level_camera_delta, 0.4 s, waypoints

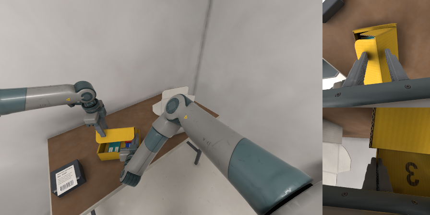R -148 591 487, -9 21 97, -100 -3 -9, 2. L -307 513 457, -1 99 10, -12 -10 99, 44. Base. Camera 704, 0 61 79, 100 0 0

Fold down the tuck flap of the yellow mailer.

R500500501498500500498 L499512508494500499500 B500500500
